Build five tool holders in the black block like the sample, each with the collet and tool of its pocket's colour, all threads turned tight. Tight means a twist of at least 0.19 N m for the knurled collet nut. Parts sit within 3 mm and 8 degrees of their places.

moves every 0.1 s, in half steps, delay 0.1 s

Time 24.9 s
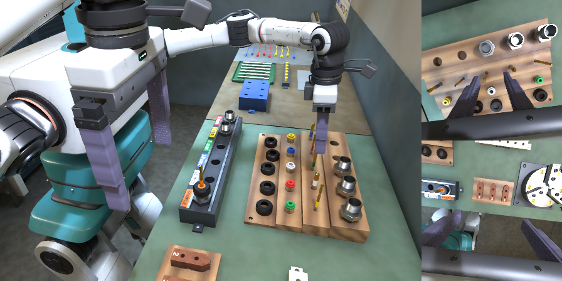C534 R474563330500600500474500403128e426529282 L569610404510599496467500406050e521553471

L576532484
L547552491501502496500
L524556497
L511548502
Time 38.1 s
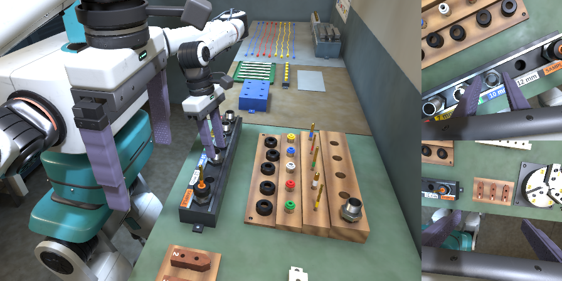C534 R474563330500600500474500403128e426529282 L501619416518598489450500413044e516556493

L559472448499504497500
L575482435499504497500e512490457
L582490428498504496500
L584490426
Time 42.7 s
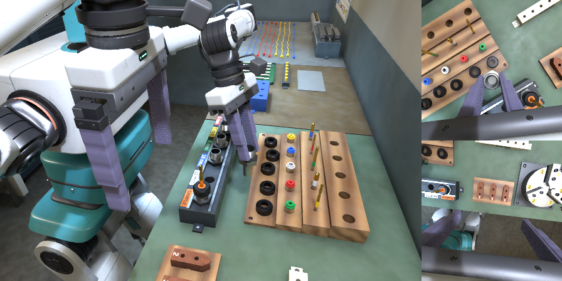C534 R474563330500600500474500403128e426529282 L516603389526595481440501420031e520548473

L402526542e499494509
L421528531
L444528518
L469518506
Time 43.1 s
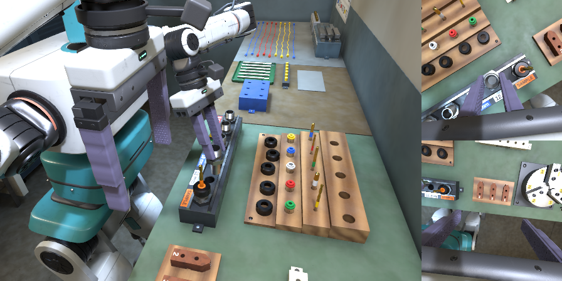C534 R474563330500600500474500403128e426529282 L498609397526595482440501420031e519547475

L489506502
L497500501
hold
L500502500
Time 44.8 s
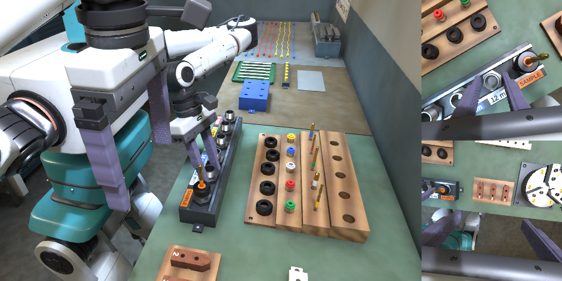C534 R474563330500600500474500403128e426529282 L496625398525595483443500418044e521556471

L514456493504490508500
L533470486505488511496
L557490476504486512500
L578508466505484513500
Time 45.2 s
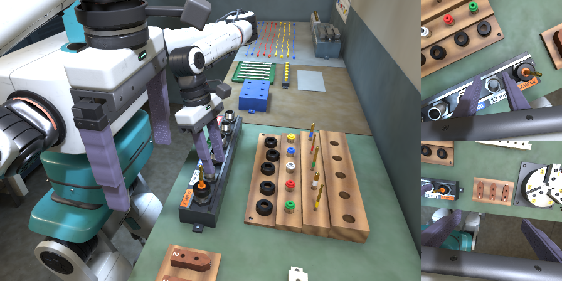C534 R474563330500600500474500403128e426529282 L501617395520597487450499413044e520552471

L591516462507482512500
L593518462507482512500
L593518462504484512500
L594518460505484511500
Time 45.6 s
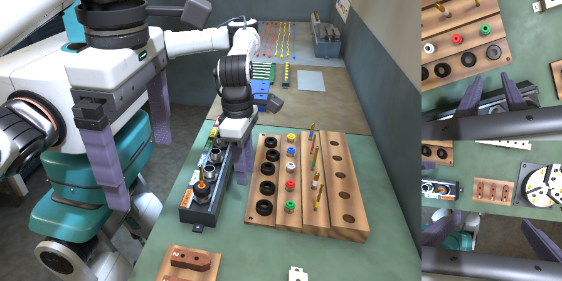C534 R474563330500600500474500403128e426529282 L520620387511599494462499407040e521556467

L593518459505482511500
L587520460505484511500
L571528470504488508500
L548538479502490504500
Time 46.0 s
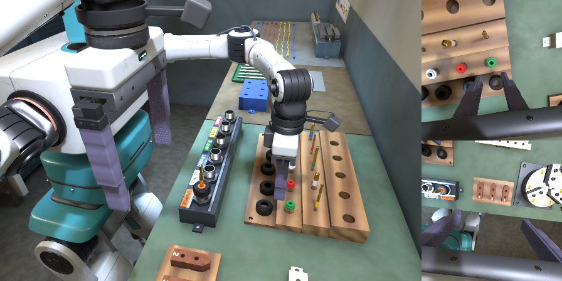C534 R474563330500600500474500403128e426529282 L539624379501600499474499404040e520559454

L525542488
L511542495
L503526499
L500510500500500500500
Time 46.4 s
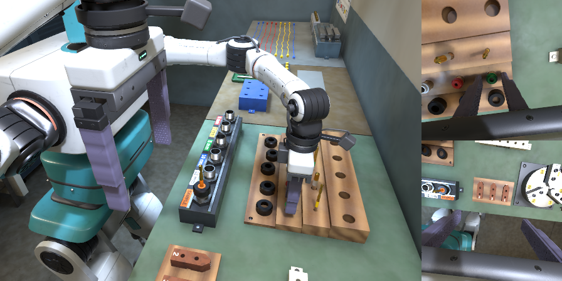C534 R474563330500600500474500403128e426529282 L544633377500600500477500403040e519564448

hold
hold
L500498500500500500476
hold
hold
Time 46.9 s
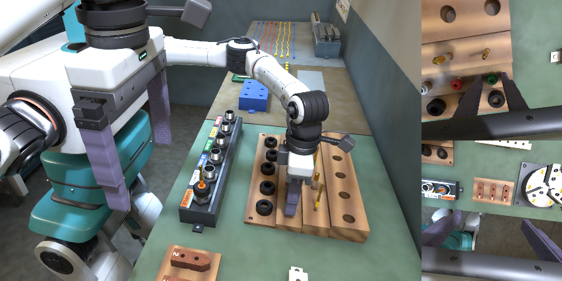C534 R474563330500600500474500403128e426529282 L544633377500600500477500403040e519564448

hold
hold
hold
L500498500
L501480498
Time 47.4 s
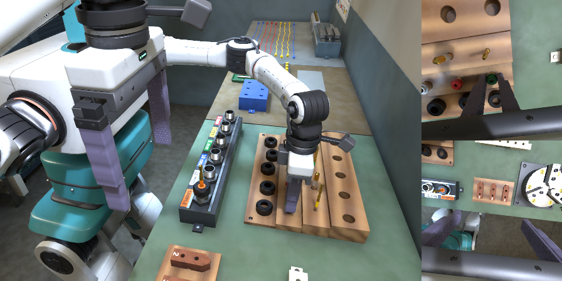C534 R474563330500600500474500403128e426529282 L544633377500600500477500403024e519564448

L499460502
L490444515
L480440533
L467454553
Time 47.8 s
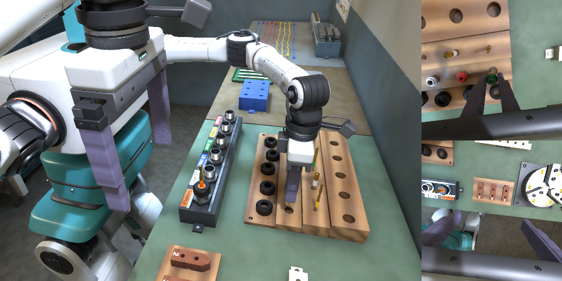C534 R474563330500600500474500403128e426529282 L542623380500600500477500403024e520559452

L456470572
L450480582
L447480585e498486593
L447480585e492484586
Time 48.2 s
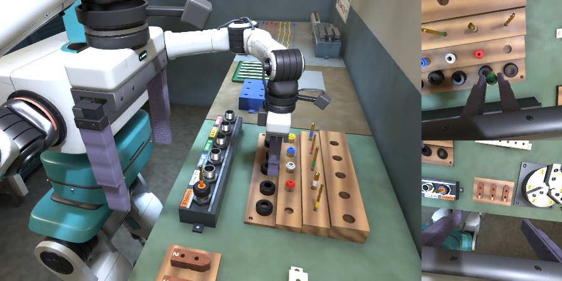C534 R474563330500600500474500403128e426529282 L533618394501600499477500403024e521557466

L446480587
L447480585
L447480585
L446480587
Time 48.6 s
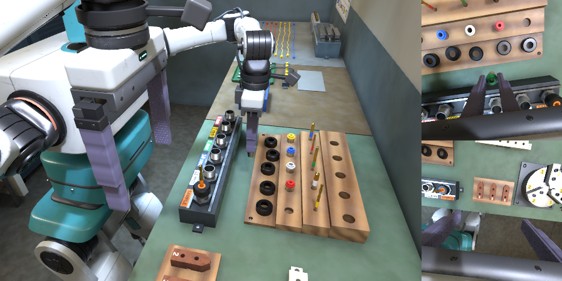C534 R474563330500600500474500403128e426529282 L522613413501600499477499403024e519554486

L447480585
L447484578
L450492567
L454504544
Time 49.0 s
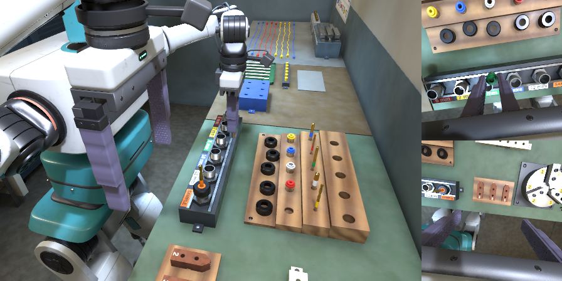C534 R474563330500600500474500403128e426529282 L511609430501600499477500403024e512554503

L461512522
L476510508
hold
hold
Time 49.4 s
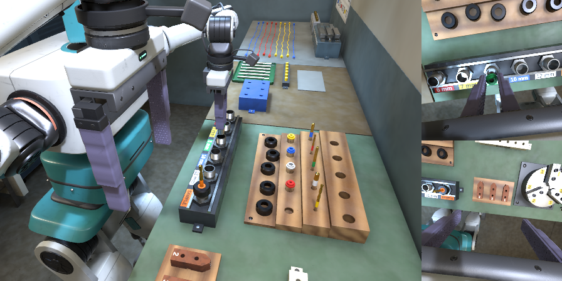C534 R474563330500600500474500403128e426529282 L504611435500600500477500403024e508555509

L500500500
L500502500
L500512500e498498503
L500522500
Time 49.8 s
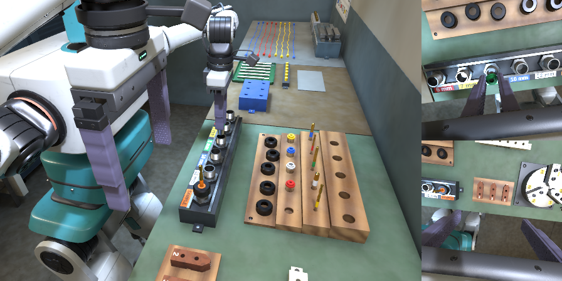C534 R474563330500600500474500403128e426529282 L504612435500600500477500403024e508555509

L500530500
L500534500
L500528500
L500520500500500500512
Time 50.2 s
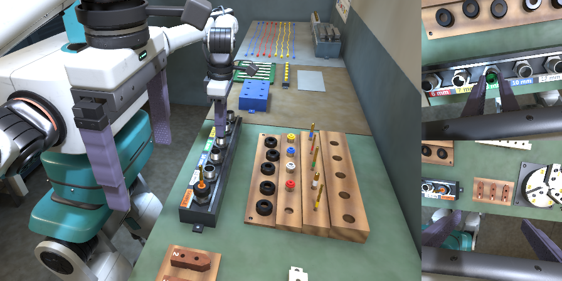C534 R474563330500600500474500403128e426529282 L504618435500600500477500403024e508557510

L500510500
hold
L500500500
hold
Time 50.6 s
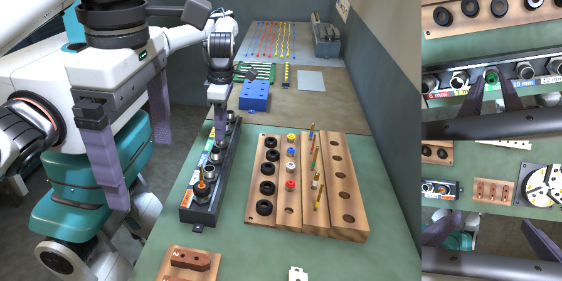C534 R474563330500600500474500403128e426529282 L504620435500600500477500403036e508559510

hold
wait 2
L500482500
L504466498
L521468490
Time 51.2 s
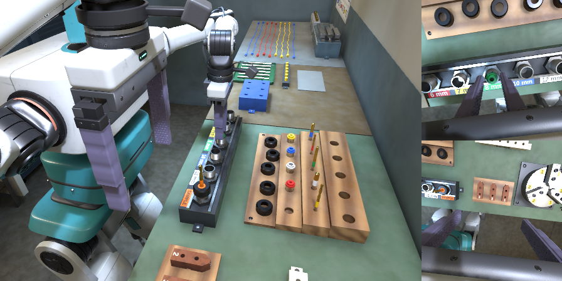C534 R474563330500600500474500403128e426529282 L504618435500600500477500403036e508558510

L541484482500500500504
L565502471
L581516465e522506464
L589522461e523504458
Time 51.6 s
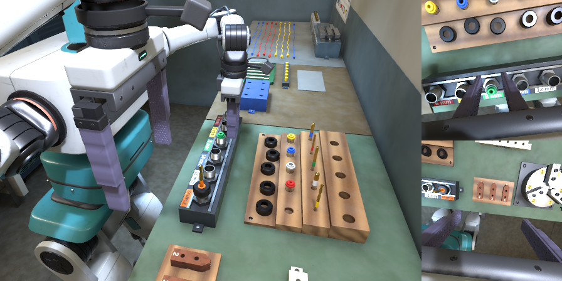C534 R474563330500600500474500403128e426529282 L515615430499600500477500403040e511557506

L592522460
L592524460
L592524460
L592522460
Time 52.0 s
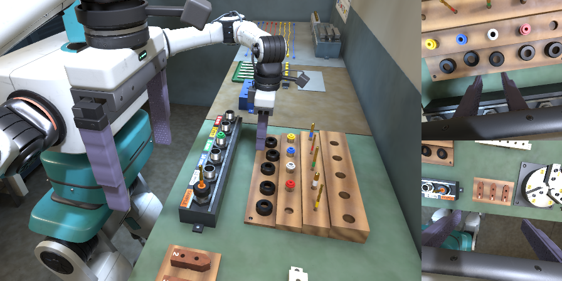C534 R474563330500600500474500403128e426529282 L537621421499600500477500403040e517559492

L586524462
L569534469
L549542480
L527544489
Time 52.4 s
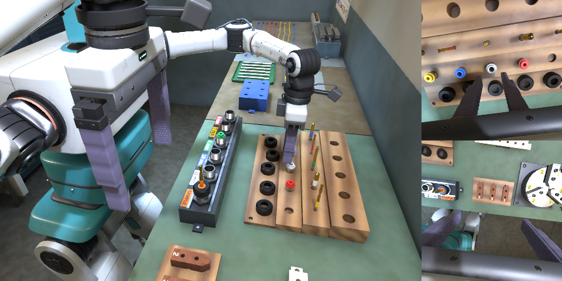C534 R474563330500600500474500403128e426529282 L551627414499600500477500403040e520561483

L509540497
L503524499
L500508500
hold
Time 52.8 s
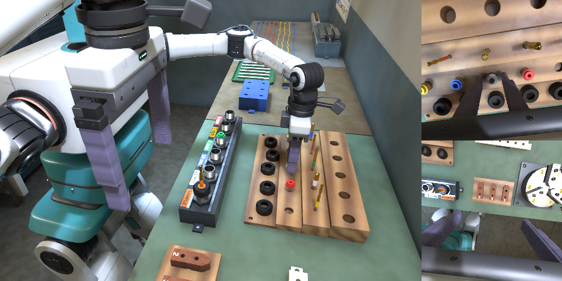C534 R474563330500600500474500403128e426529282 L553633414499600500477500403040e520565481

hold
L500500500500500500476
hold
hold
hold
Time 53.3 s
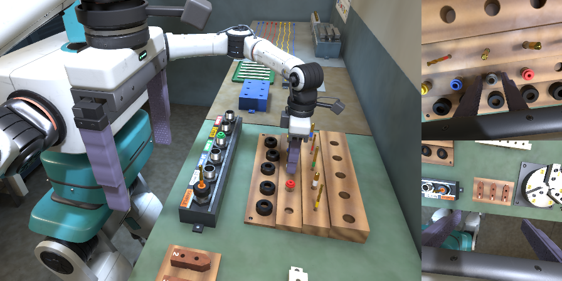C534 R474563330500600500474500403128e426529282 L553633414500600500477500403024e520565481

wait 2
L500496500
L500480500500500500490
L498460499
L484444494
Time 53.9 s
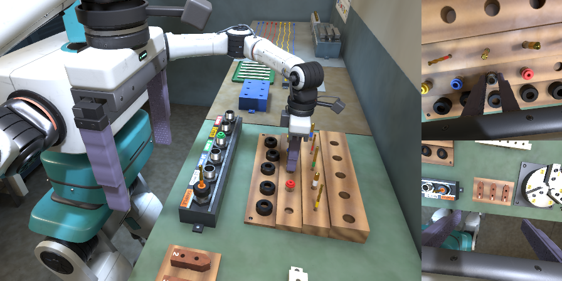C534 R474563330500600500474500403128e426529282 L553632413500600500477500403024e520564481

L466438489
L442450483
L422468476e498478503
L411476471
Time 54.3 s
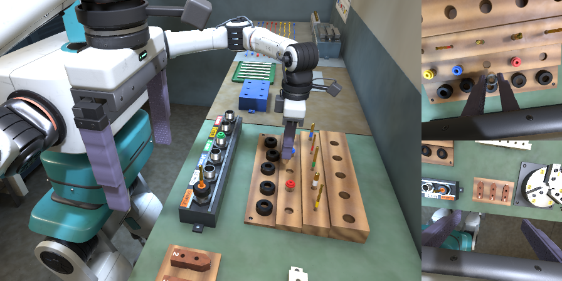C534 R474563330500600500474500403128e426529282 L543619411500600500477500403024e520558482

L408476469
L408476469
L406476471
L406476471
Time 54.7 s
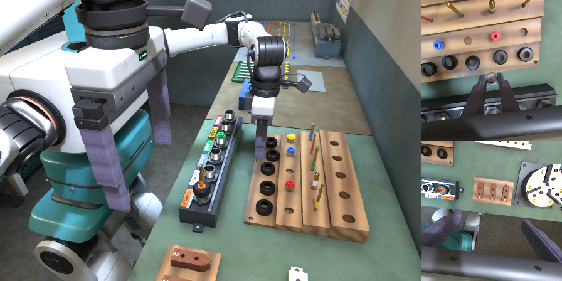C534 R474563330500600500474500403128e426529282 L526615405500600500477500403024e520555479

L408476469
L411482474
L420488480e499482466
L436500491e498486477
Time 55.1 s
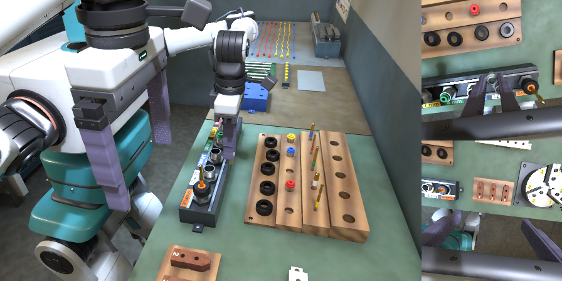C534 R474563330500600500474500403128e426529282 L504610398500600500477500403024e520551470

L453510502
L475510505
L492504502
hold
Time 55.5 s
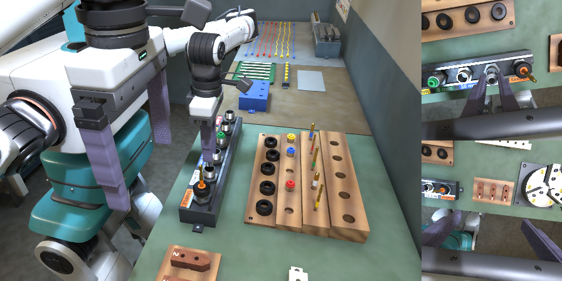C534 R474563330500600500474500403128e426529282 L495611398500600500477500403024e520550469

hold
L500512500
L500524500
L501532498
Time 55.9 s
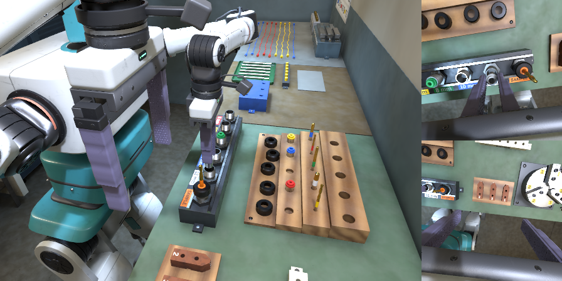C534 R474563330500600500474500403128e426529282 L495613398500600500477500403024e520551469

L501534498
L500528500
L500520500500500500512
L500512500
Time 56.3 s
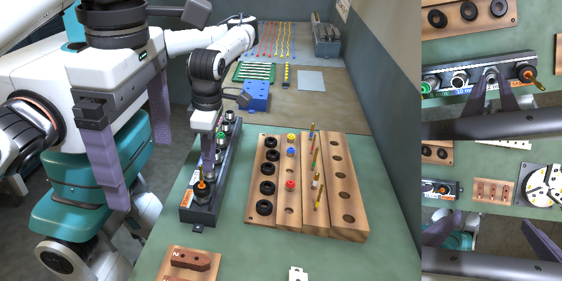C534 R474563330500600500474500403128e426529282 L495619398500600500477500403024e521555468

L500504500
hold
hold
hold
L500480500
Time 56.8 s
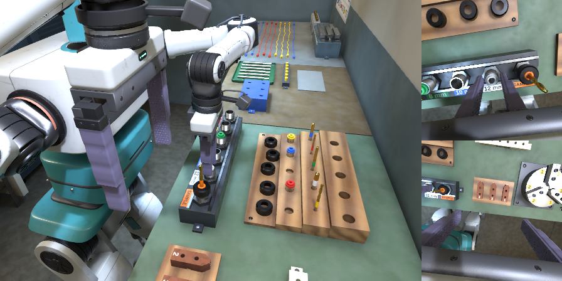C534 R474563330500600500474500403128e426529282 L495620398500600500477500403036e521555468

L504464501
L523470498
L543486497500500500504
L570502496
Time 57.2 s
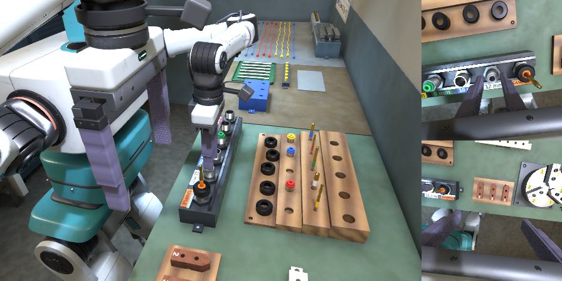C534 R474563330500600500474500403128e426529282 L498615398500600500477500403036e521553470

L589516497
L597522495
L598522494
L600522495
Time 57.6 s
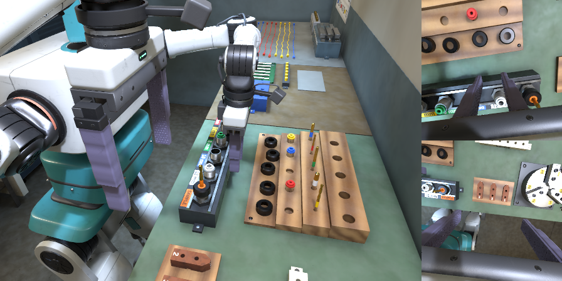C534 R474563330500600500474500403128e426529282 L515617397499600500477500403040e521556471

L600524495
L598522494
L593524495
L574532494499500497500
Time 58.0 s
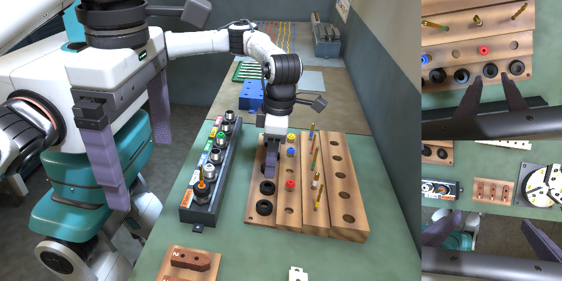C534 R474563330500600500474500403128e426529282 L536622396499600500477500403040e521559469

L551542496
L527544496
L510540499
L503524499
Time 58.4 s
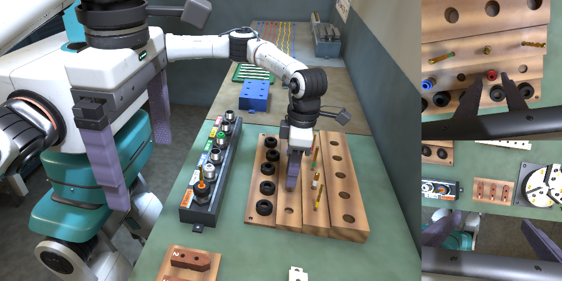C534 R474563330500600500474500403128e426529282 L548630395499600500477500403040e522563465

hold
hold
L500500500500500500476
L500500500
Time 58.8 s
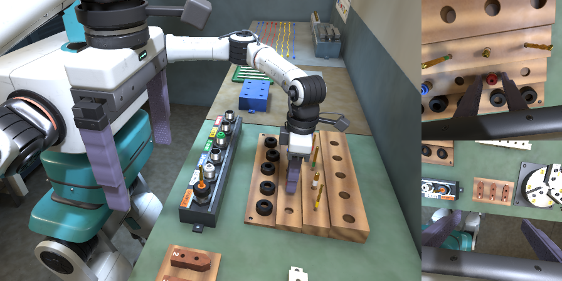C534 R474563330500600500474500403128e426529282 L548633395500600500477500403040e522565465

hold
hold
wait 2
L500496500
L500478500
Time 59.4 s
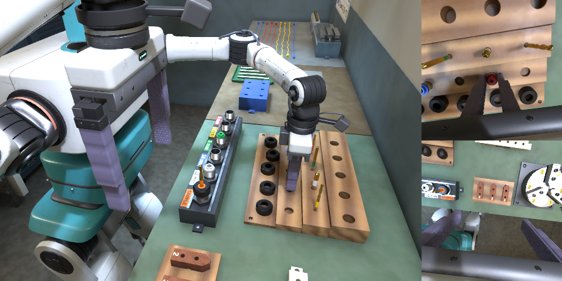C534 R474563330500600500474500403128e426529282 L548633395500600500477500403024e522565465

L499456502
L492444519
L484442538
L475456563e494472566
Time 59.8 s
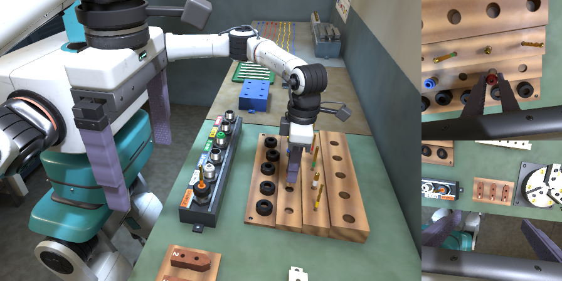C534 R474563330500600500474500403128e426529282 L547624398500600500477500403024e521560470

L466474583
L461484594
L461482597
L461484597
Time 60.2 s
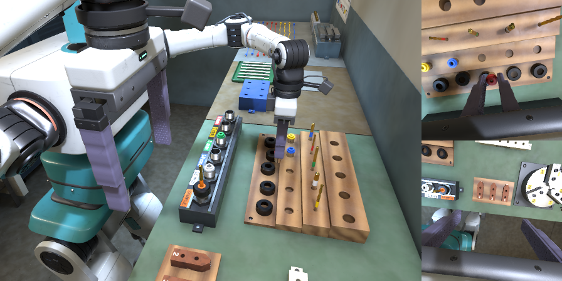C534 R474563330500600500474500403128e426529282 L540618416501600500477500403024e517557490

L460484596
L461484597
L461482597
L461482597
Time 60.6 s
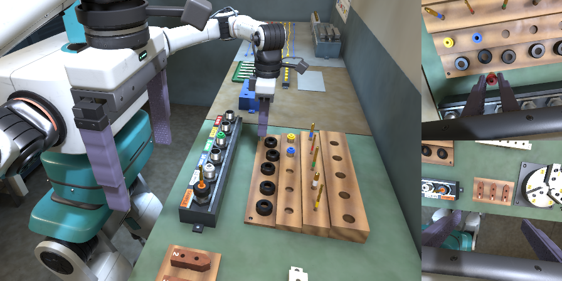C534 R474563330500600500474500403128e426529282 L533615434500600500477500403024e511557505

L461484597
L461484597
L461484594
L461486587
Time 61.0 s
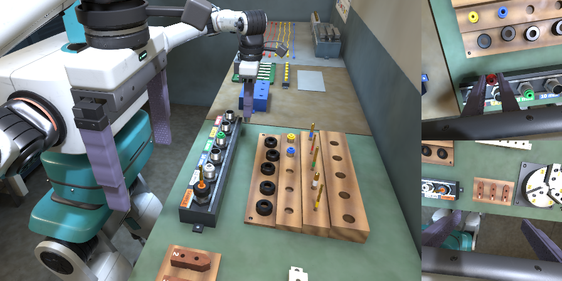C534 R474563330500600500474500403128e426529282 L524611455500600500477500403024e496558523

L461492575
L461502551
L460512526
L476510508
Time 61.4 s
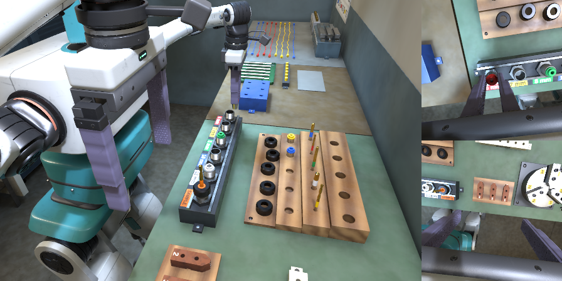C534 R474563330500600500474500403128e426529282 L516610471500600500477500403024e481561535

L492504502
hold
hold
L502512501
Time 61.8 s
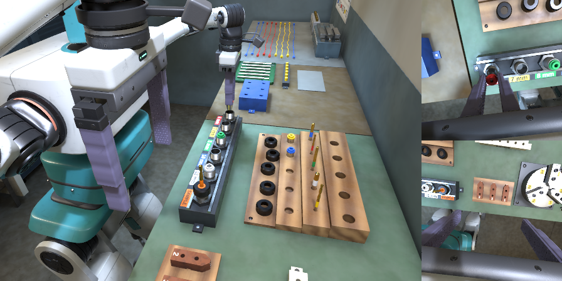C534 R474563330500600500474500403128e426529282 L513611472500600500477500403024e478561536

L503524499
L500532500
L500534500
L500528500
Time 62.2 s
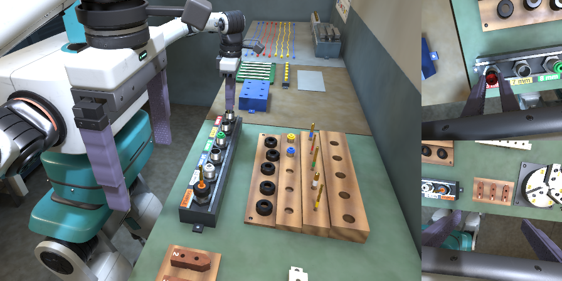C534 R474563330500600500474500403128e426529282 L513618472500600500477500403024e477562537

L500520500500500500512
L500510500
hold
hold
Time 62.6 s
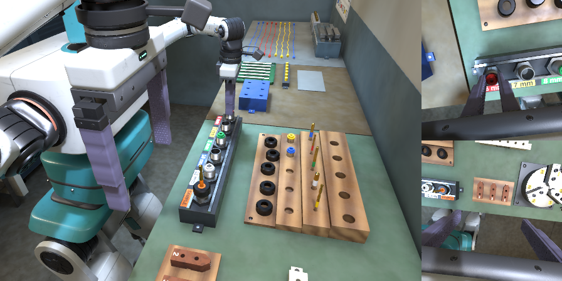C534 R474563330500600500474500403128e426529282 L513620472499600500477500403025e477563537

hold
hold
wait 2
L500482500
L504466498
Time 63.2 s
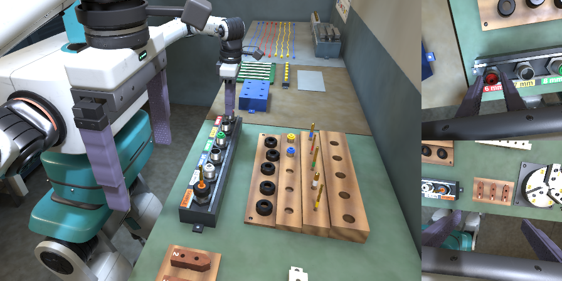C534 R474563330500600500474500403128e426529282 L513620472499600500477500403036e477563537

L518470491
L538484482500500500504e535488480
L564502473e552486470
L582514464
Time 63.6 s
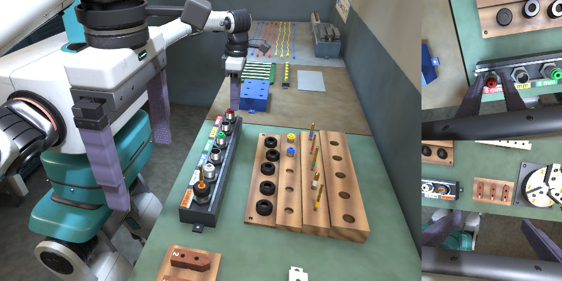C534 R474563330500600500474500403128e426529282 L519615469499600500477500403036e481561534

L590522459
L592524460
L592524460
L592522460
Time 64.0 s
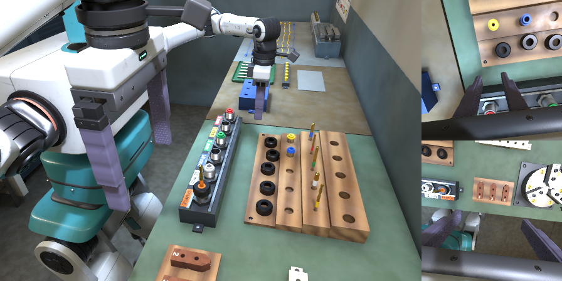C534 R474563330500600500474500403128e426529282 L538619461499600500477500403040e496560524

L592522460499500497500
L586524462
L569534469e536506450
L549544480e523510465
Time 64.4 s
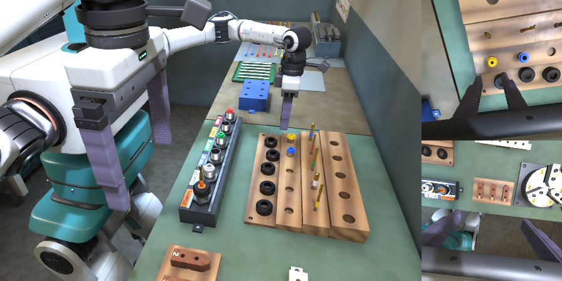C534 R474563330500600500474500403128e426529282 L557624452499600500477500403040e508562511

L526546491e512516486
L509542497e501516498
L501524498
hold
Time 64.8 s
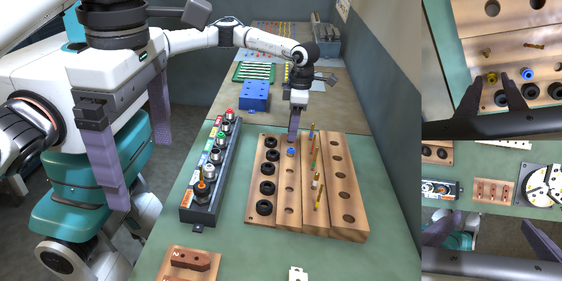C534 R474563330500600500474500403128e426529282 L562633451499600500477500403040e511564506

hold
hold
L500500500500500500476
hold
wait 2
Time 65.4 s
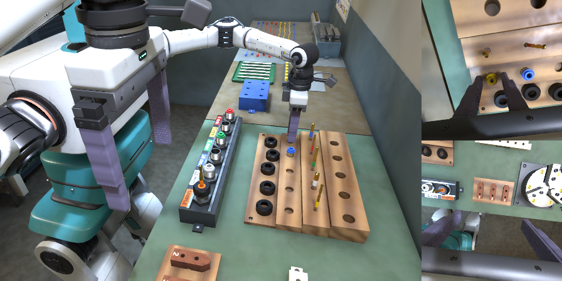C534 R474563330500600500474500403128e426529282 L562633450500600500477500403040e511565506

hold
hold
L500488500
L500468500
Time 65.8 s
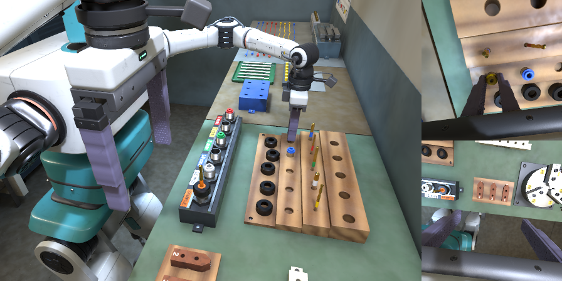C534 R474563330500600500474500403128e426529282 L562633451500600500477500403024e511564506

L490448501500500500490
L470438502
L446442502
L420456504
